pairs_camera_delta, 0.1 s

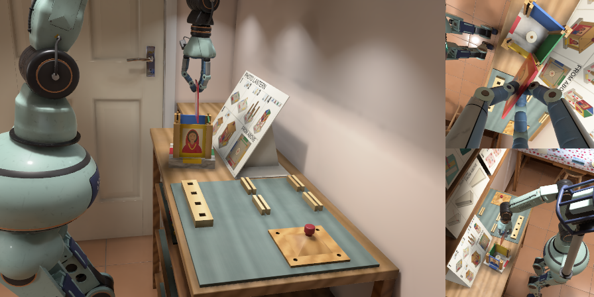R -75 -184 1219, -8 94 34, 99 3 16, 0, tips 0 -9 147, 5 5 146, -6 5 146. Base. Camera 533, 6 -93 -35

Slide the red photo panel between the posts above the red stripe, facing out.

position x=-31 y=-16 z=+34 rotation rx=+0.1 ry=+1.2 rz=+1.3 grip=+9 thumb thumb_x=+0 thumb_y=+18 thumb_z=-10 index index_x=-18 index_y=-12 index_z=-14 middle middle_x=+18 middle_y=-12 middle_z=-13
